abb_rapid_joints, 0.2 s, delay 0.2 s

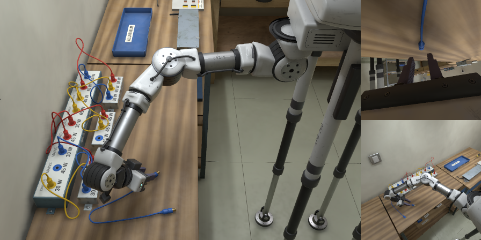R joints -7 96 -119 66 120 -113 13, 655 239 876, -43 -60 -67, 81 -58 0, 28. Torso joints 659. Base. Camera 516 976 1804, 3 -73 -69, -100 -4 -1
MoveAbsJ [-7.4,96.2,-119.4,65.9,119.6,-112.8,13.4], vmax, fine, tool0;
g_MoveTo 28.5;
Set_torso [659.2];
Set_base [0.0,0.0,0.0];

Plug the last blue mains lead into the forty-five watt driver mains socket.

MoveAbsJ [-2.5,93.3,-119.7,67.8,122.2,-109.1,20.8], vmax, fine, tool0;
